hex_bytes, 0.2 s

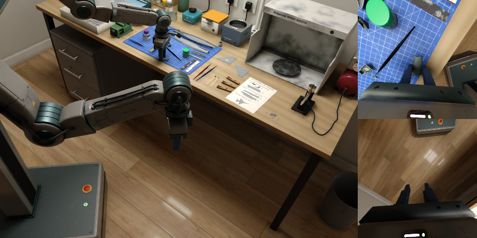R 13 699 585, 0 100 0, -12 0 99, 38. L -54 875 1290, 0 100 0, -32 0 -95, 27. Camera 1640, 2 72 70, 100 -3 0

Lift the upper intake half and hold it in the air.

7FD803801800800800A6D8077FA75C800800800C61
